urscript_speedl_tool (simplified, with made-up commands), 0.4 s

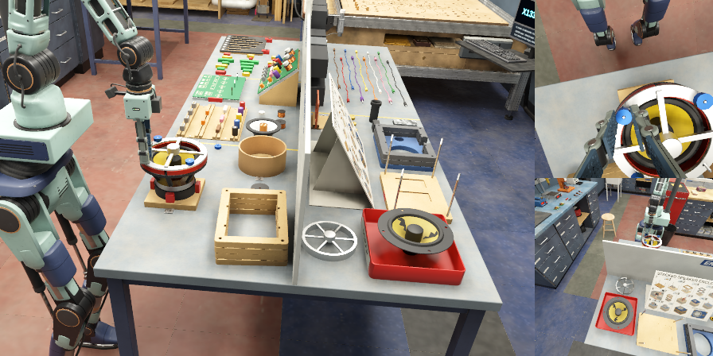R -301 661 1174, 0 100 0, 1 0 100, 23. Base. Camera 831, 2 53 85, 100 -4 0

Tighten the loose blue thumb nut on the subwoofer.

speedl(in_tool([0.000, 0.000, 0.000, 0.00, 0.01, 0.01]), a=5)
rq_move(193)
set_base([0.000, 0.000, 0.000])
